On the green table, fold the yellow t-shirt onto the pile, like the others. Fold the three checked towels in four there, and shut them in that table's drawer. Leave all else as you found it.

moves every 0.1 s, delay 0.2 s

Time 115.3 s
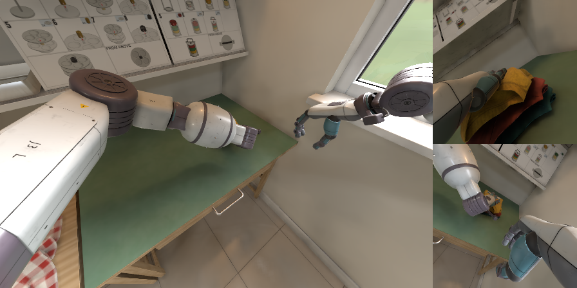C546 R584590344500600501453500588049t522523653i530593655m506593655e674543236 L504635399473588538551547428035t572372592i537323620m506311626e438544322 E491546

L500505500
L500506500
L500506500
L500506500
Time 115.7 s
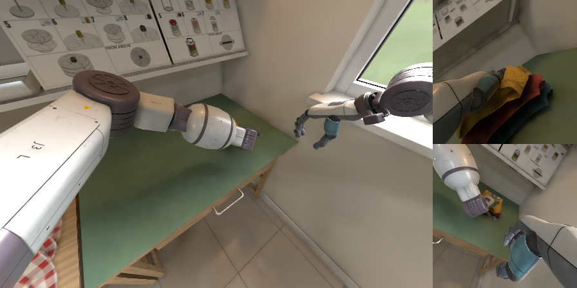C546 R584590344500600501453500588049t522523653i530593655m506593655e673543236 L504637399473588538551547428035t572372592i537323620m506311626e438545322 E491546

L500506500
L500506500e499511499
L500507500e498513499
L500508500e498511499
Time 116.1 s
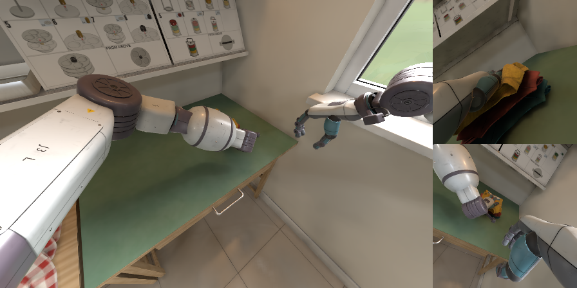C546 R584590344500600501453500588049t522523653i530593655m506593655e673543236 L504639399473588539551547428035t572372592i538322619m506311626e439547322 E491546

L500508500e499510499
L499508500e499510499
L499510500t501501501i500501501
L499512500
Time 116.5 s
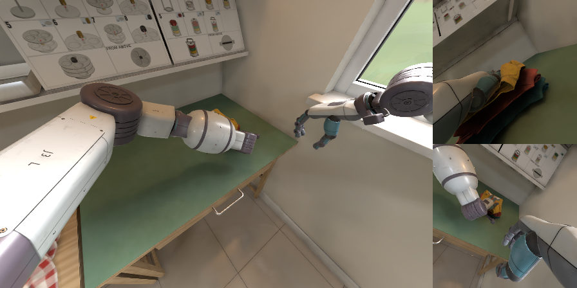C546 R584590344500600501453499588049t522523653i530593655m506593655e673543236 L504641399473588539551547428035t572371591i538322619m506310624e438551322 E491546

L500500500499500500500t501502502m501502503
Lt501502503i500502502
hold
L500503500m500502502
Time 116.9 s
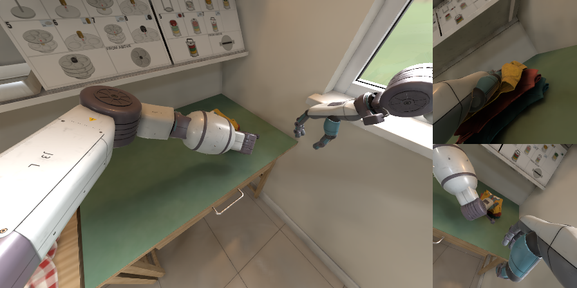C546 R584590344500600501453499588049t522523653i530593655m506593655e674543236 L504640399474588540551548429035t572372591i538322619m506310625e437553322 E491546

Lt500501502
Lm500502502
hold
Lt501501501
L500500499498500500500
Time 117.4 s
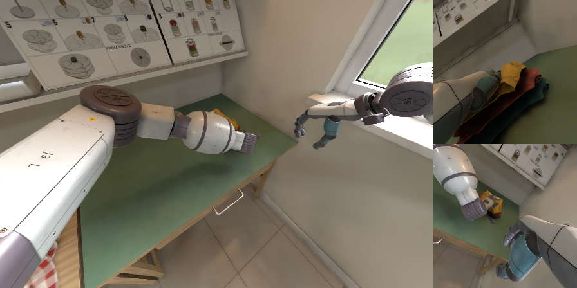C546 R584590344500600501453500588049t522523653i530593655m506593655e673543236 L504640399473588540551548428035t573372592i538323620m506311626e437552322 E491546

L500493500497499501500t502501501
L500486500e499488501
L500481500498500500500t499500500e497485501
L499479498498501500500t498499499i500499500m500499499e492485500
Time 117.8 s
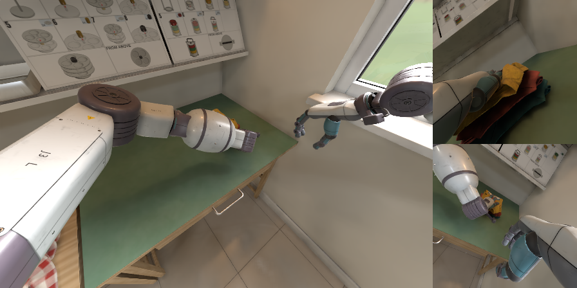C546 R584590344500600501453500588049t522523653i530593655m506593655e674543236 L504638399472588538551547428036t575373593i538323620m507312627e437552322 E491546

L498480493498502499500t498499499e490485500
L497482487497503499500t499499499
L496483482497504498500i500499499m500499499
L496487479497505498500i500498497
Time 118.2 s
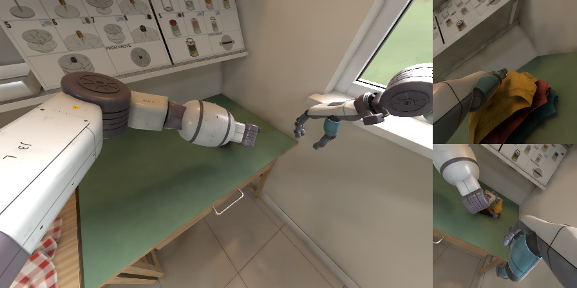C546 R584590344500600501453500588049t522523653i530593655m506593655e673543236 L503630396474589536550545426036t573373592i538322619m507311627e434545322 E491546

L494491478497505498500e479488496
L496494482497504499500i500499498
L498498491
Li500498498
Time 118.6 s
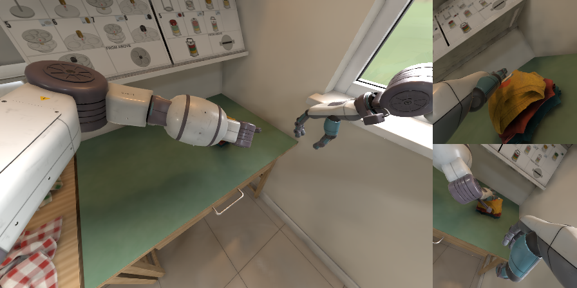C546 R584590344500600501453499588049t522523653i530593655m506593655e674543236 L502625387479591535545540421035t573372592i538323620m507310626e425539321 E491546

Li500498498
L500500500
L498497497499501499500i500499498
L493491492498504498500
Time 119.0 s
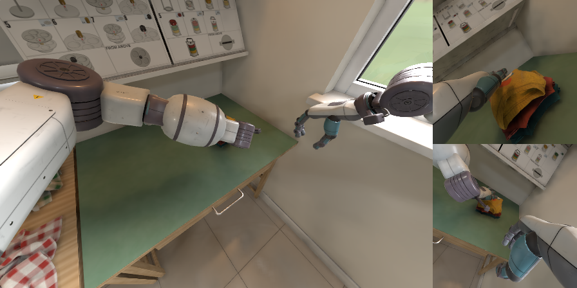C546 R584590344500600501453500588049t522523653i530593655m506593655e673543236 L501625386479592534545540420036t573372592i538322619m507310626e423538320 E491546

L488485487497506497500
L485482483496507497500i500498498e466481489
L484481480495509497500i500498498e463479486
L483479478494510497500e460479483
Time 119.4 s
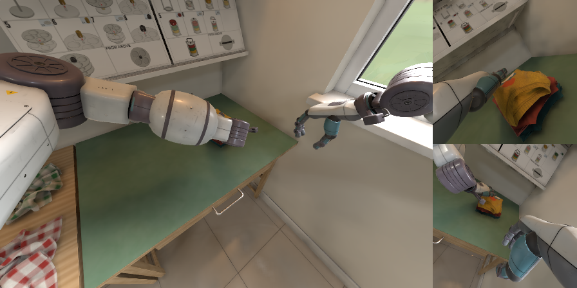C546 R584590344500600501453499588049t522523653i530593655m506593655e673543236 L499621383483593532541537417035t573372592i537324621m507310626e416535318 E491546

L481478475493510496500i500498497e456478479
L479477473492511497500
L478476472492511497500
L479479472492511498500i501498498
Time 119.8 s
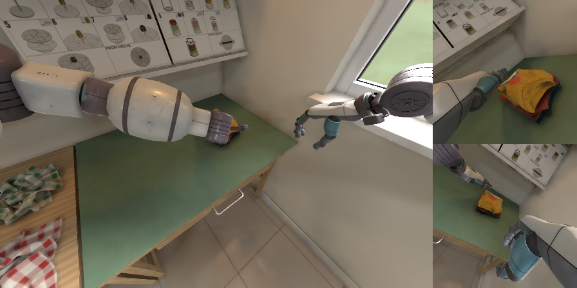C546 R584590344500600501453499588049t522523653i530593655m506593655e673543236 L491611372492596526528527408035t573372592i537322620m507310626e399526311 E491546

L481482474492510498500e462484472
L483484476493509498500e470484474
L485486478494508499500e474485476
L487488480494508500500
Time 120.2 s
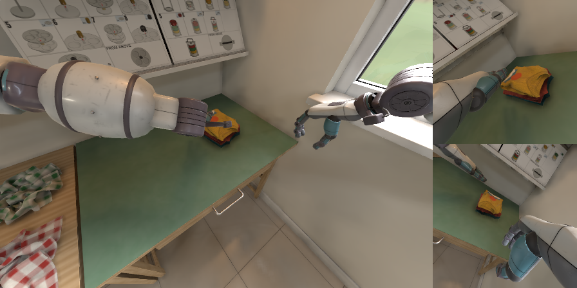C546 R584590344500600501453499588049t522523653i530593655m506593655e674543236 L482603360498599516514516402036t573372592i538321618m507310626e381519300 E491546

L490491484495506500500i500501500
L494495492
Li499501501
hold
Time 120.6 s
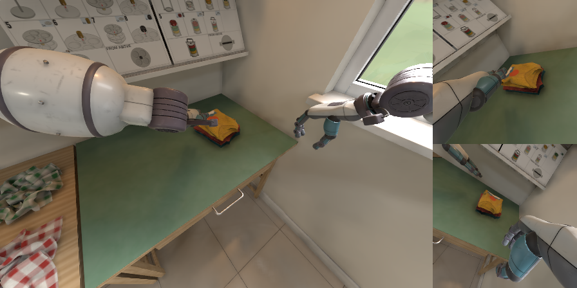C546 R584590344500600501453499588049t522523653i530593655m506593655e674543236 L478598352500600510504510401036t573372592i538322619m507310626e372514290 E491546

hold
Li500501501
hold
Lt509506503i499504505m500502502
Lt526532520i497516517m500513512
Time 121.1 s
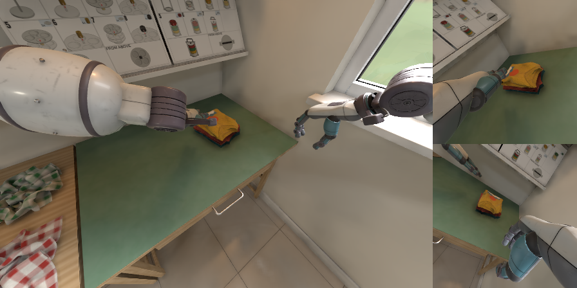C546 R584590344500600501453500588049t522523653i530593655m506593655e673543236 L477598351500600509504509400035t573372592i537322619m507310626e371514290 E491546

Lt522569543i495528524m499533523
Lt487600556i494536526m499543522
Lt431612544m499542516
Lt433577522i497520510m500529507
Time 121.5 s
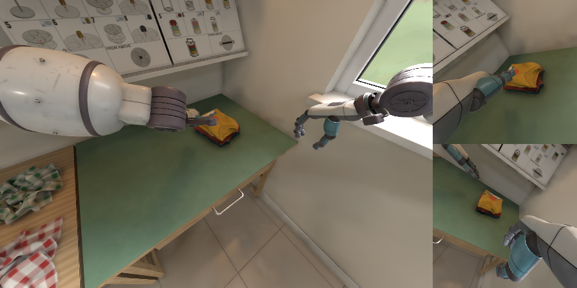C546 R584590344500600501453500588049t522523653i530593655m506593655e673543236 L477598351500600509504509400048t596399609i535337634m506324638e371514290 E491546

Lt451539503i499512505
Lt482518496
Lt490509497
B499502501
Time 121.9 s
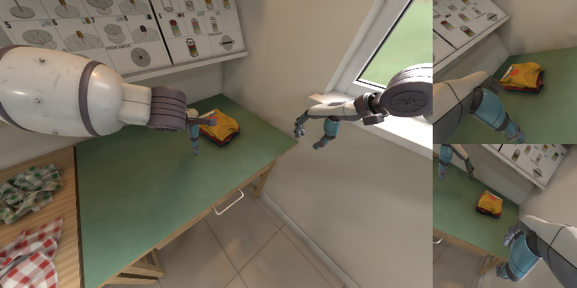C546 R584590344500600501453500588049t522523653i530593655m506593655e674543236 L477598351500600509504509400117t531505655i530367652m506368654e371514290 E491546

B496505504
B492509509
B488513513
L498499498500500499500 B485517516
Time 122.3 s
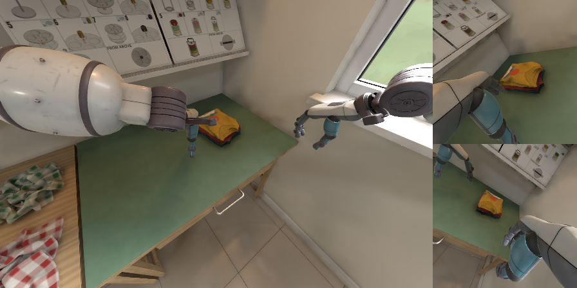C546 R583591344500600500453500588049t522523653i530593655m506593655e673543236 L477598351500600509504509400119t521514652i530370653m506369654e370514289 E491546

B482520519
B479523522
B477527525
B474529528
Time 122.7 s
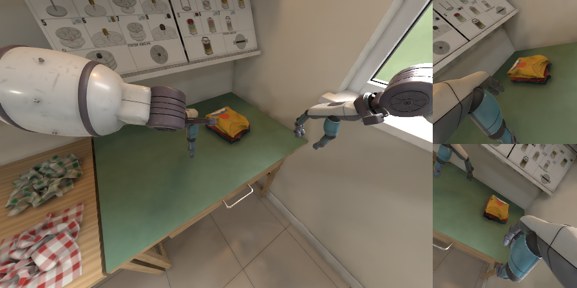C546 R584590344500600500453500588049t522523653i530593655m506593655e673543236 L477598351500600509504509400119t521514652i530370653m506369654e370514289 E491546

B472531530
B470534532
B468535533
B467536534
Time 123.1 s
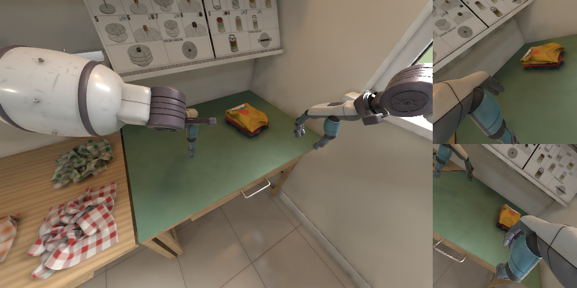C546 R584590344500600500453500588049t522523653i530593655m506593655e674543236 L477598351500600509504509400119t521514652i530370653m506369654e371514289 E491546

B467537535
B466537536
B466537536
B467537535
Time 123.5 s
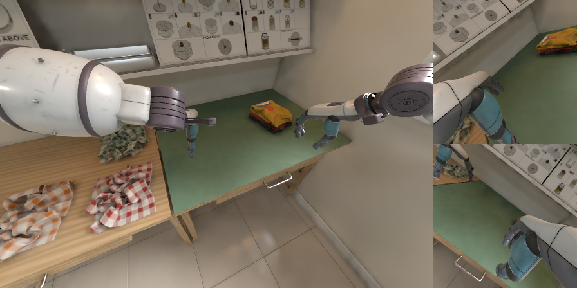C546 R584590344500600500453500588049t522523653i530593655m506593655e673543236 L477598351500600509504509400119t521514652i530370653m506369654e370514289 E491546

B468536534
B469534533
B470533532
B472531529
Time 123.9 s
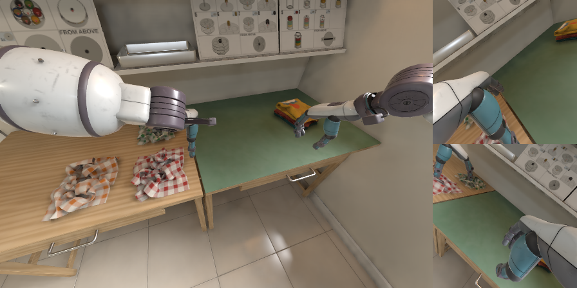C546 R584590344500600500453500588049t522523653i530593655m506593655e674543236 L477598351501600509504509400119t521514652i530370653m506369654e371514289 E491546

L501500500 B475528526
B478525524
B481522521
B483519518
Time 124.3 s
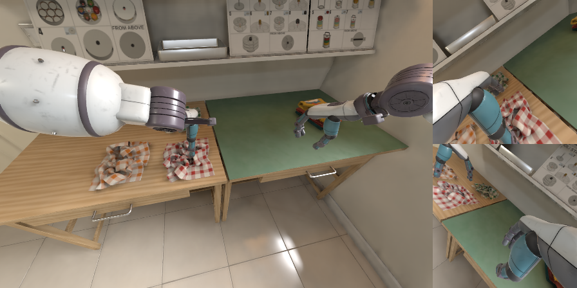C546 R584590344500600501453500588049t522523653i530593655m506593655e674543237 L477598351501600509504509400119t521514652i530370653m506369654e371514290 E491546

B487515514
B490511511
B494507507
B497504503
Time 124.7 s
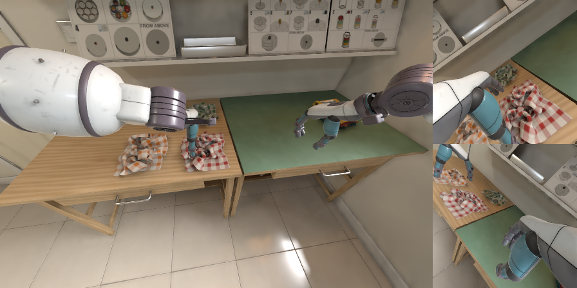C546 R584590344500600501453500588049t522523653i530593655m506593655e674543237 L477598351501600509504509400119t521514652i530370653m506369654e371514290 E491546

hold
hold
hold
hold
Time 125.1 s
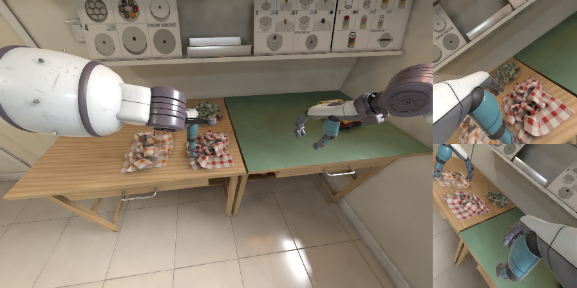C546 R584590344500600501453500588049t522523653i530593655m506593655e674543236 L477598351501600509504509400119t521514652i530370653m506369654e371514289 E491546

hold
hold
hold
hold
hold
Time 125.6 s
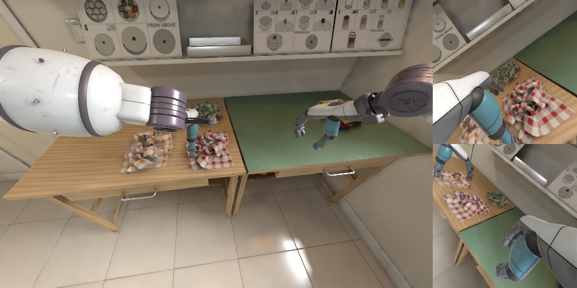C546 R584590344500600501453500588049t522523653i530593655m506593655e674543236 L477598351500600509504509400119t521514652i530370653m506369654e371514290 E491546

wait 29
R493500503 L499500503t500498501i500502501m500503500
R485500507500501500500t500501500i500499500m500499500 L498500505500501500500t500497501i500503501m500504500
R481501509 L497501507
R481501509500501500500m500498500 L496501508499501500500t500497501i500501500
R481502509i500499500m500499500 L497500508499502500500t500497501i500499500
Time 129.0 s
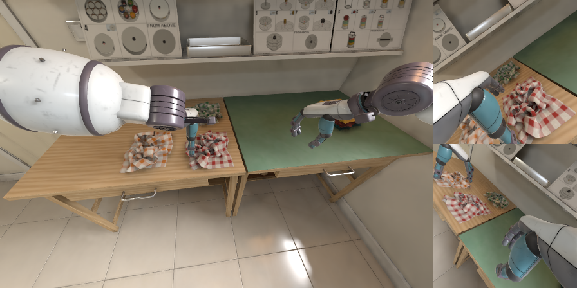C546 R579590346500600500453500588049t522524653i530592655m506593655e673541240 L477598353500600509503509400119t521512652i530373655m506372654e370514289 E491546

R481502509500501500500t500501500i500499500m500499500 L497500507t500496500m500503500
R480502510t500504500i500497500m500499500 L497501507500501500500t500497500i500501499m500504500
R479502510500501501500t500501500i500499500 L497501509499501500500t500497501i500501500m500502500
R478503511501502501500t500502500i500498500m500499500 L496501510499502500500t500499500i500499500m500502500e500498499
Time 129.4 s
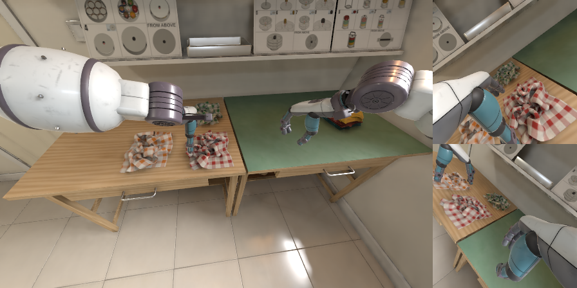C546 R571591350501600500455500589046t522524653i530591655m506591655e671536250 L475598356500600508501508400113t521508653i530374655m506374654e369515289 E491546

R478504513m500499500 L496502509t500496500i500501500m500504500e500497499
R477504513500501500500t500503500i500498500 L496502510500501500500t500498500i500505500m500506501e500501500
R476505513500501500500t500501500i500499500m500498500 L496502511500501500500t500497499m500506500e499503500
R475506514500501500500t500503500i500498500 L496503512499502500500t500499499i500503499m500505500e499502500
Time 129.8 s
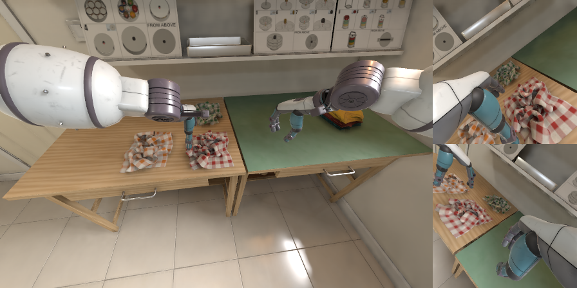C546 R562592355500600500456500590043t522527653i530589655m506590654e667531261 L474599360500600506499506400107t521505654i530376655m506378654e369514289 E491546

R475506516500502500500t499500500i500499500 L496503512t500496500i500504500m500505500e501501501
R474507517 L497503512500501499500t500496500i500504500m500505500
R474508516501501501500e481495530 L497504513500502499500t500496500i500505500m500505500
R475507517501502501500t500501500m500499500e480496529 L496503513499502500500t500497500i500504500m500505500
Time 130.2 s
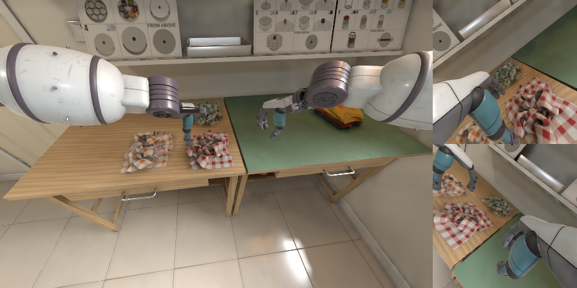C546 R551595361500600499459501591039t522528653i530587655m506588654e660525275 L472600365500600505497505400098t521502654i530382655m506385654e370515289 E491546

R476508518e479496529 L496504513t500496500i500505500m500505500
R476508519501502500500t500503500i500498500e478497529 L497504513500501500500t500493500i500505500m500505500
R476508518t500501500i500499500m500499500e477498528 L498504514500501500500t500495500i500506500m500505500
R477509518500501500500 L498505514499501500500t500494500i500505500m500505500
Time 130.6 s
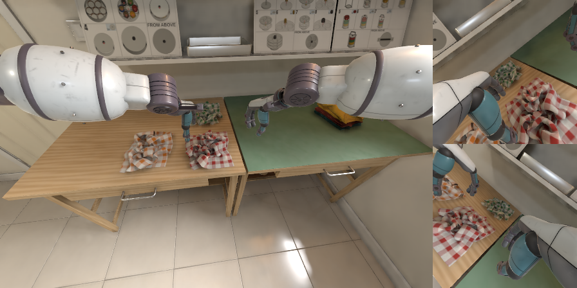C546 R540598369500600500461500592038t521529653i530587655m506588654e651522288 L471602371500600504495504400087t522497654i530388655m506391654e370516290 E491546

R478510518500502500500m500499500 L497506514t500496500i500506500m500505500
R479511518 L497508514500501500500t500493500i500505500m500505500
R480512518501501501500 L498509513t500491500i500505500m500505500
R481512518501501501500 L498510513500501500500t500491500i500505500m500505500
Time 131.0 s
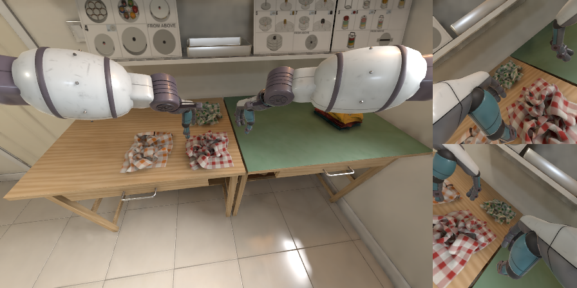C546 R530603377500600499463501593036t521530653i530586655m506587654e641522300 L470605377500600503493503400074t522491654i530395655m506397654e372518292 E491546

R482512518501502500500 L498510512499501500500t500497500i500505500m500505500
R483513517e481507517 L498511512t500497500i500505500m500505500e504504505
R484513516500501500500 L498512512t500497500i500505500m500505500e505503505
R486513515t500504500i500497500m500499500 L498511511500501500500i500505500m500505500
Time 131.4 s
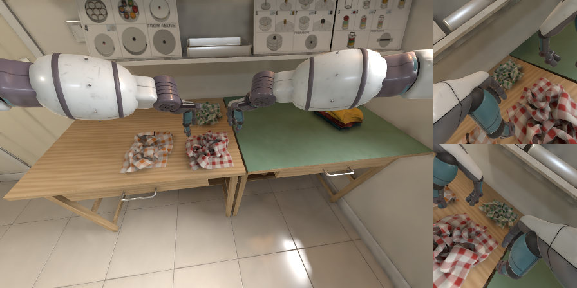C546 R522608385500600500465500594036t521530653i530586655m506586654e632522309 L469609382500600501492501400060t522483654i530401655m506403654e373521294 E491546

R487512515501501500500t500501500i500499500 L498510511t500496500i500505500m500505500
R488512514501502500500 L498512510t500496500i500505500m500504500
R488511513 L499511510500500500500t500495500i500505500m500504500
R489512513 L499510509t500495500i500505500m500503500
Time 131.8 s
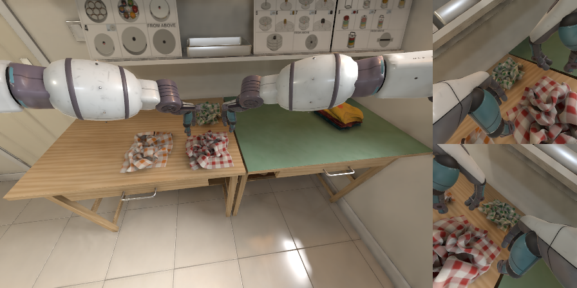C546 R516613392501600500466500594033t522532653i530585655m506586654e624524316 L468614387500600501491501400051t522479654i529407655m506409654e376522296 E491546

R490512513500501501500 L499510509t500495500i500505500m500504500
R491511513e487510509 L498510508500500500500t500495500i500505500
R491510511 L499509508t500499500i500501500m499500500e505503504
R495506506 L499506505t500494499i500504500m500502500
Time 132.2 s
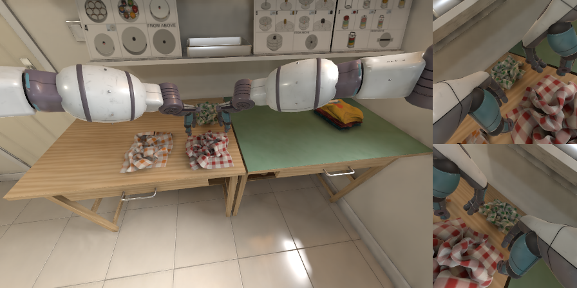C546 R512618397500600500468500595034t521531653i530585655m506585654e617527321 L467618391500600500491500400041t522474654i529412655m506413654e378526298 E491546

R498500503 Lt500498500i500501500m500501500
Lt500496499i500503499
Lt499500500i500499500
hold
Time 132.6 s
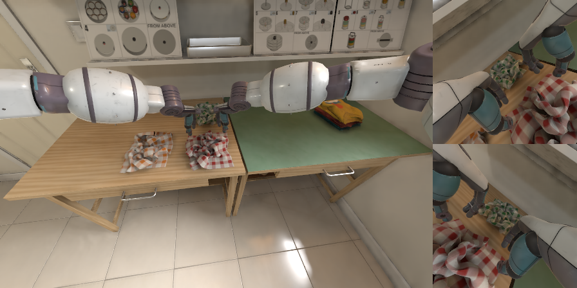C546 R509621401500600500468500595034t521531653i530585655m506585654e614529323 L467621393500600500491500400033t522469653i529416655m506415654e379527299 E491546

hold
hold
L501500501
hold
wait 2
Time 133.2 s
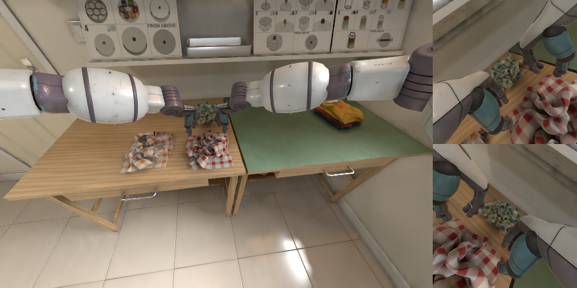C546 R510621401500600500468500595034t521531653i530585655m506585654e614529323 L467621393500600500491500400033t521469653i529415655m506415654e379527299 E491546

R500502500500503500500t500501500i500499500 L500503500t500498500i500502500
R499505500501505500500t500506499i500496499m500498500 L500506501499501500500t501494499i500504499m500502499
R498507499501506499500t500501500i500499500m499500500 L500508502t500499500i500501500m500501500
R499508499500505499500t500505499i500497499m500498499 L500508502t500495499i500503499m500502499
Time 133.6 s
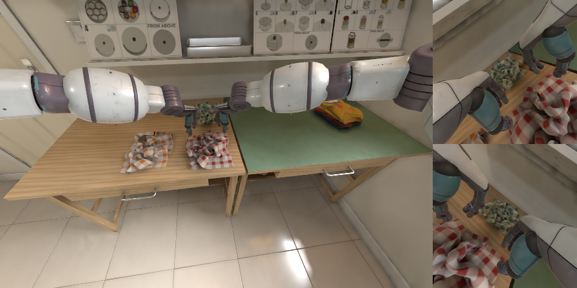C546 R510621401500600500470500595034t521531653i530585655m506585654e614529323 L467622393500600500491500400033t521469653i529415655m506415654e379527299 E491546

R499508499500504500500t500499500i500500501m500499500 L500509501t500501501i500500501m500500501
R499509499500503500500t500502500i500499500e498510502 L500510500t500499500i500501500
R499510499500502500500t501507499i500496499m500498500e498509502 L500510500t501493499i500505499m500502500e501505501
R500511500t500499500i500500499m500499500 L500511500t500501500i500499500m500501500e501504501
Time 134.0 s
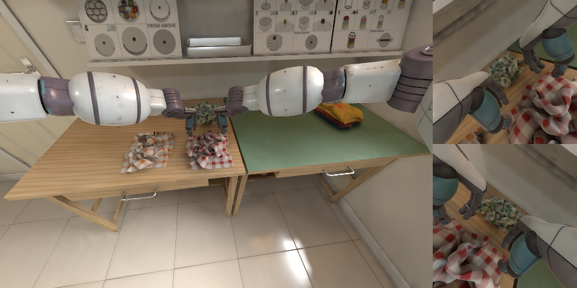C546 R509624400500600500476500597028t521534653i530582654m506584654e612531324 L467625394500600499490499401027t521465653i529418654m506417654e380530300 E491546

R499509501i500501500 L500510501e501504501
R500511499t499495501 L500512499e502507502
R500506500i500501501 L500506500
hold
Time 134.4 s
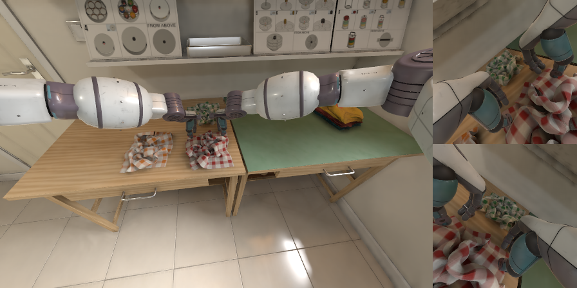C546 R509629400500600500479500598026t522536653i530581654m506583654e611534325 L467629394500600499490499401025t522464653i529419654m506417654e380532301 E491546

hold
hold
hold
R500502500 L500501500
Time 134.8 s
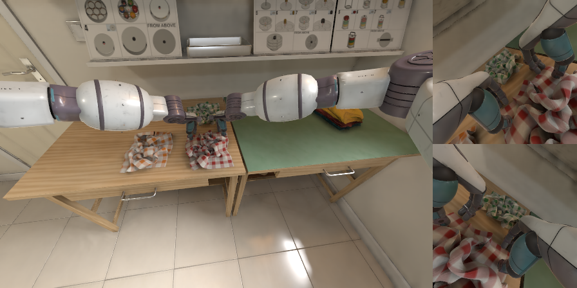C546 R509630400500600500479500598029t521533653i530582655m506583654e611534325 L467631394500600499490499401028t521466653i529417655m506417655e381533301 E491546

R500503500 L500502500
R500503500 L500503500
L500503500
L500504500
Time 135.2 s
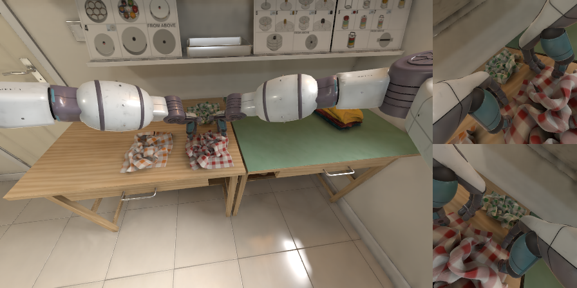C546 R509631400500600500479500598029t521533653i530582655m506583654e611535325 L467631394500600500490499401028t521466653i529417655m506417655e381533301 E491546

R500504500m500500501 L500504500
Li501500500
Rt501501500 Lt500501500
hold
Rt501502500i500498500m500498500 Lt500499500i500501500m500502500
R501503499t501504499 L500504499t500498500m500501500
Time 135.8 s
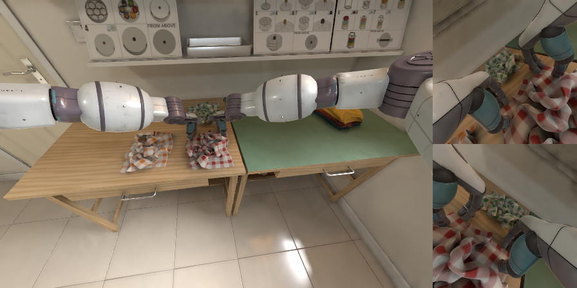C546 R509631400500600501479499598029t521533653i530582655m506582654e611535325 L467632394500600500490500401028t521466653i530418654m506417655e381534301 E491546

Rt501510498i500494499m500497499 Lt501492499i500505499m500503499
R501504499t501514497i500491498m500496499 L500504498t501487497i500509498m500504498
R500503498t501513497m500496499 L500504498t501487497i500509498
R501503498i500494498 L499503498t501490497i500506498m500504499
R501503498t500505499i500496499m500497500 L499502498i500504499
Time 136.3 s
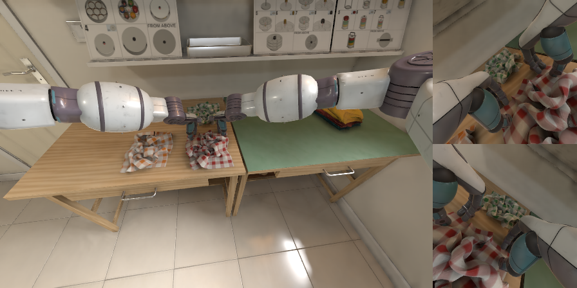C546 R509631400500600501479499598017t522541652i530577654m506579654e611535325 L467632393500600500490500401019t522461652i530422654m506420654e380534301 E491546

L499502498t500497499m500502500
R500503497t500502500m500498500 L500502498t500498500
R500503497t500503500i500498500m500498500 L500503498t500498500m500502500
R500503497t500503499i500497499m500498500 L500503498t500498500i500502500
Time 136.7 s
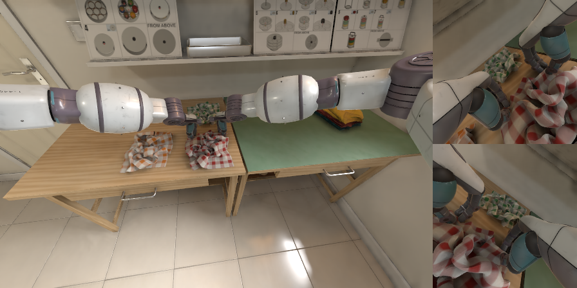C546 R509631399500600501479499598003t522550650i530571652m506575653e611535325 L467632392500600500490500401005t523451650i530428652m506424653e380534300 E491546

R501503498t500503499 L499503498t500498500m500502500
R501504498t500504499i500496499m500498500 L499503498t500498500i500503500m500502500
R501503498 L500504497t500498500
R500503497 L500504497m500502500
